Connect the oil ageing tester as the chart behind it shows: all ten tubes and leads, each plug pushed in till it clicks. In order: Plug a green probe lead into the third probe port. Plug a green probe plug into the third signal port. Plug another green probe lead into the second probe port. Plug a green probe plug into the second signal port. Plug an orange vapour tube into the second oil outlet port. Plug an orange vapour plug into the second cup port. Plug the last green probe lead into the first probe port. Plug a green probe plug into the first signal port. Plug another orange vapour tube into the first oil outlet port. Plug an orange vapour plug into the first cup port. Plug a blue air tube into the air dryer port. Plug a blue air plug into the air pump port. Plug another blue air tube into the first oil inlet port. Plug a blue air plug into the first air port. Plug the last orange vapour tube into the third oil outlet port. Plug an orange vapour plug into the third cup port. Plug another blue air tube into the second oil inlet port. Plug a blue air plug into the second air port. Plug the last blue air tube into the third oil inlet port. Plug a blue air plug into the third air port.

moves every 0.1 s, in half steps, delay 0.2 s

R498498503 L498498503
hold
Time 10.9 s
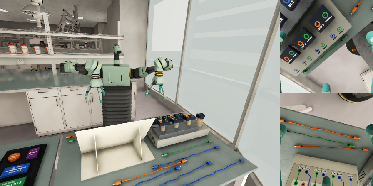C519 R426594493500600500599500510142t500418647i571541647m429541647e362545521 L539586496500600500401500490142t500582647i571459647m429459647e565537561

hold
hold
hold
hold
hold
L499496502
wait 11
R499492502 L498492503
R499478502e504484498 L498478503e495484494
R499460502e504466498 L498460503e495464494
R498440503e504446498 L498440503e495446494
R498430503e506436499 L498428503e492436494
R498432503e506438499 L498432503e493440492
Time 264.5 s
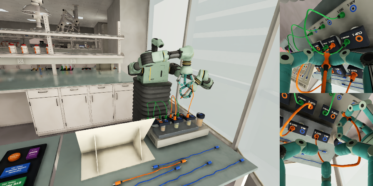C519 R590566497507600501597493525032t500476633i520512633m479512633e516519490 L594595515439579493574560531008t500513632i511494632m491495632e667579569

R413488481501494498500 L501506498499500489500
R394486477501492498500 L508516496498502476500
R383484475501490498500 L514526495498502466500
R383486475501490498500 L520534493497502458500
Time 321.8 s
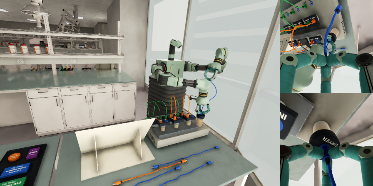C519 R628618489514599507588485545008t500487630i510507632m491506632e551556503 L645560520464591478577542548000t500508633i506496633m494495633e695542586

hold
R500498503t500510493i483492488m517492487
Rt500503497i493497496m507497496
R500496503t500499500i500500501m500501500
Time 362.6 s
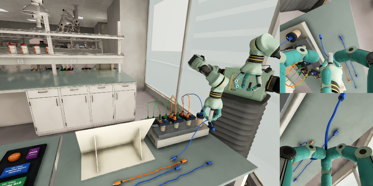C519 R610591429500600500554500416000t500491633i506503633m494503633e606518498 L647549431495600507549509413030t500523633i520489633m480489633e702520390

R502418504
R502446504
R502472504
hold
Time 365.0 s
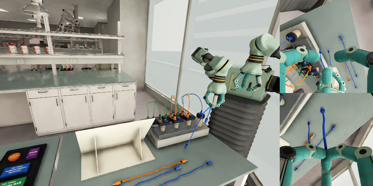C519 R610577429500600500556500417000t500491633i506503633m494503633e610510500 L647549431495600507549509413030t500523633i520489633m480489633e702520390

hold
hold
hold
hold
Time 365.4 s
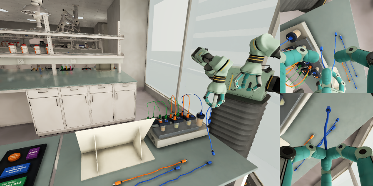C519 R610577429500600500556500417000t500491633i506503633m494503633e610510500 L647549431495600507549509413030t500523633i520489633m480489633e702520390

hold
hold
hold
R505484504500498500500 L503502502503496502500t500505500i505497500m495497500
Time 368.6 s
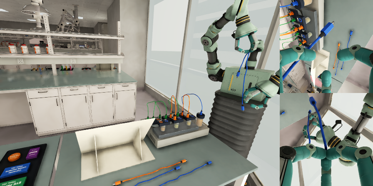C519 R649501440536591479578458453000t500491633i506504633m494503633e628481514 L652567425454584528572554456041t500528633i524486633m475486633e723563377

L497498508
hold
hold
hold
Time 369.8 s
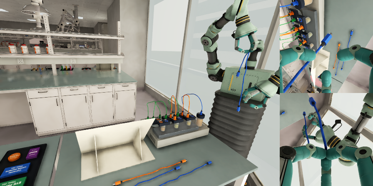C519 R649501440536591479578458453000t500491633i506504633m494503633e628481515 L652567425454584528572554456041t500528633i524486633m475486633e722563377

hold
hold
hold
hold
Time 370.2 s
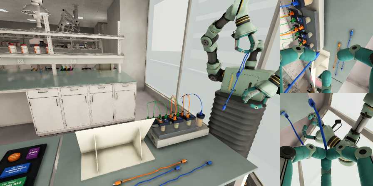C519 R649501440536591479578458453000t500491633i506504633m494503633e628481515 L652567425454584528572554456041t500528633i524486633m475486633e722563377

hold
hold
hold
hold
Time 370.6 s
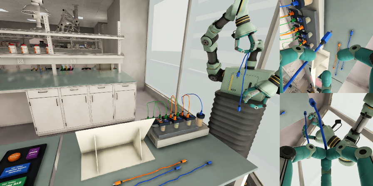C519 R649501440536591479578458453000t500491633i506504633m494503633e628481515 L652567425454584528572554456041t500528633i524486633m475486633e722563377

hold
hold
hold
hold
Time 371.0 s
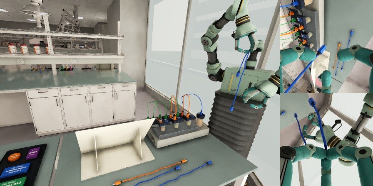C519 R649501440536591479578458453000t500491633i506504633m494503633e628481515 L652567425454584528572554456041t500528633i524486633m475486633e722563377

hold
hold
hold
hold
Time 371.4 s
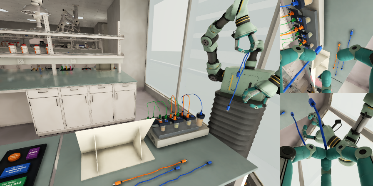C519 R649501440536591479578458453000t500491633i506504633m494503633e628481515 L652567425454584528572554456041t500528633i524486633m475486633e722563377

hold
hold
hold
hold
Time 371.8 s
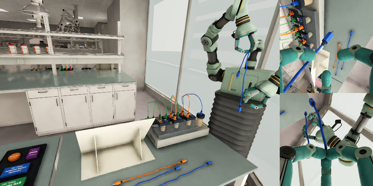C519 R649501440536591479578458453000t500491633i506504633m494503633e628481515 L652567425454584528572554456041t500528633i524486633m475486633e722563377

hold
hold
hold
hold
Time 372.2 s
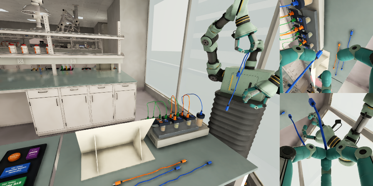C519 R649501440536591479578458453000t500491633i506504633m494503633e628481515 L652567425454584528572554456041t500528633i524486633m475486633e722563377

hold
hold
hold
hold
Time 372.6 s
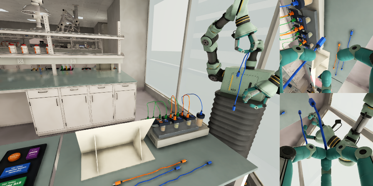C519 R649501440536591479578458453000t500491633i506504633m494503633e628481515 L652567425454584528572554456041t500528633i524486633m475486633e722563377

hold
hold
hold
hold
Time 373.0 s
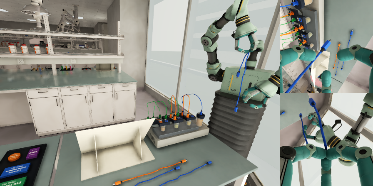C519 R649501440536591479578458453000t500491633i506504633m494503633e628481515 L652567425454584528572554456041t500528633i524486633m475486633e722563377

hold
hold
hold
hold
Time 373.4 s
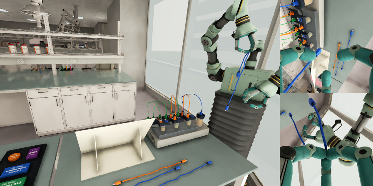C519 R649501440536591479578458453000t500491633i506504633m494503633e628481515 L652567425454584528572554456041t500528633i524486633m475486633e722563377

hold
hold
hold
hold
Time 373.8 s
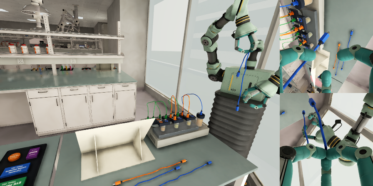C519 R649501440536591479578458453000t500491633i506504633m494503633e628481515 L652567425454584528572554456041t500528633i524486633m475486633e722563377

hold
hold
hold
hold
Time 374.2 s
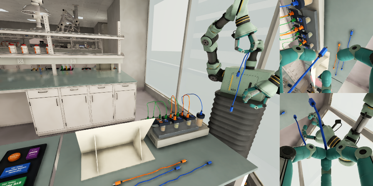C519 R649501440536591479578458453000t500491633i506504633m494503633e628481515 L652567425454584528572554456041t500528633i524486633m475486633e722563377

hold
hold
hold
hold
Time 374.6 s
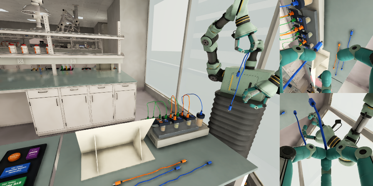C519 R649501440536591479578458453000t500491633i506504633m494503633e628481515 L652567425454584528572554456041t500528633i524486633m475486633e722563377

hold
hold
hold
hold
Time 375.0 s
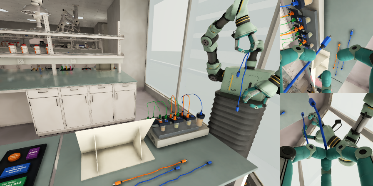C519 R649501440536591479578458453000t500491633i506504633m494503633e628481515 L652567425454584528572554456041t500528633i524486633m475486633e722563377

hold
hold
hold
hold
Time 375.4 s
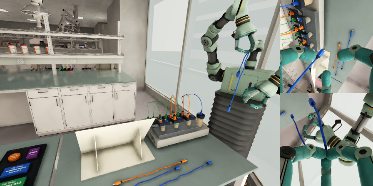C519 R649501440536591479578458453000t500491633i506504633m494503633e628481515 L652567425454584528572554456041t500528633i524486633m475486633e722563377

hold
hold
hold
hold
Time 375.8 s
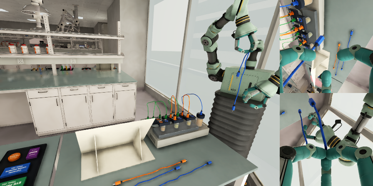C519 R649501440536591479578458453000t500491633i506504633m494503633e628481515 L652567425454584528572554456041t500528633i524486633m475486633e722563377

hold
hold
hold
hold
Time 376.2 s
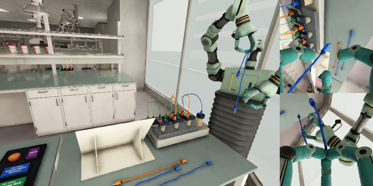C519 R649501440536591479578458453000t500491633i506504633m494503633e628481515 L652567425454584528572554456041t500528633i524486633m475486633e722563377

hold
hold
hold
hold
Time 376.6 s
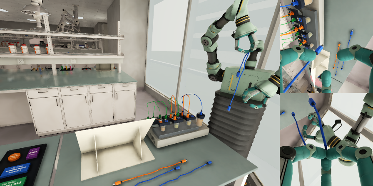C519 R649501440536591479578458453000t500491633i506504633m494503633e628481515 L652567425454584528572554456041t500528633i524486633m475486633e722563377

hold
hold
hold
hold
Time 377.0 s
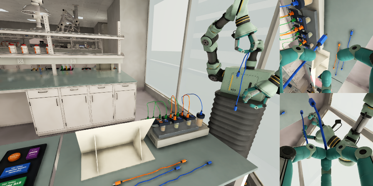C519 R649501440536591479578458453000t500491633i506504633m494503633e628481515 L652567425454584528572554456041t500528633i524486633m475486633e722563377

hold
hold
hold
hold
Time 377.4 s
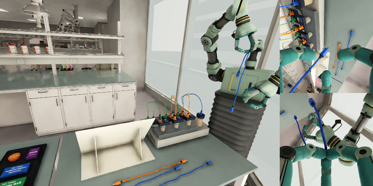C519 R649501440536591479578458453000t500491633i506504633m494503633e628481515 L652567425454584528572554456041t500528633i524486633m475486633e722563377

hold
hold
hold
hold
